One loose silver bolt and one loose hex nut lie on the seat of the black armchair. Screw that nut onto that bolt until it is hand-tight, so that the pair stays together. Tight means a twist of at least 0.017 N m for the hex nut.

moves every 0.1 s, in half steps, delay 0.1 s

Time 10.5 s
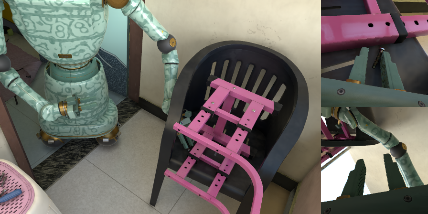C542 R446711482596483524475496597030e343675493 L562740447548556432418500442021e524653527

hold
L500500500500500500497
hold
L500500500501500502497
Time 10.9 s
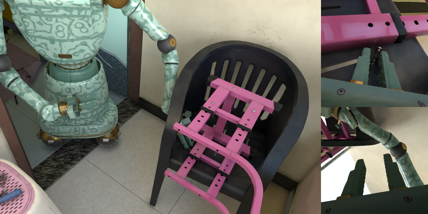C542 R446711482596483524475496597030e343675493 L562740447548556432418500442015e524653527

hold
L500500500498500501497
hold
L500500500500500500497
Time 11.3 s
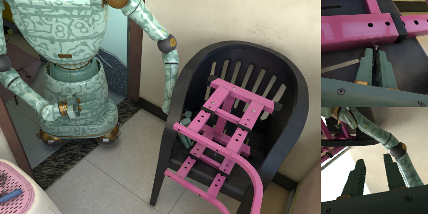C542 R446711482596483524475496597030e343675493 L562740446548556432418500442009e524653527

hold
hold
hold
L498496501
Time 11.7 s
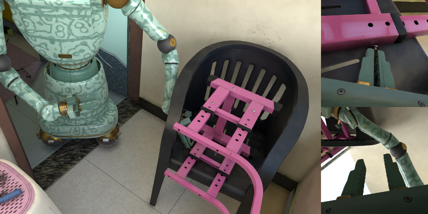C542 R446711482596483524475496597030e343675493 L562740446548556432418500442004e524653527

L493492501
L477486501
L459482503
L435480507500502500500
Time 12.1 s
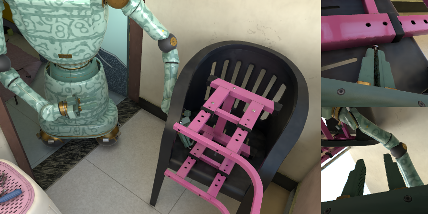C542 R446711482596483524475496597030e343675493 L559739447548556432418500442004e526651529

L415478508500506497500
L402478517503516495500
L397478526505528491500
L397476536508544485500e524468522
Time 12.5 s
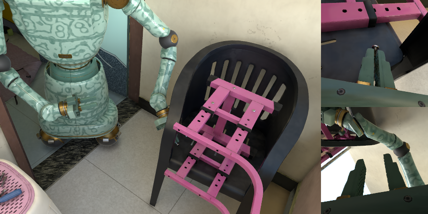C542 R446711482596483524475496597030e343675493 L540735449544557430414504449004e527649535

L398472543510558481500
L400470549510568478500
L400468552510572478500
L401468554509572477500
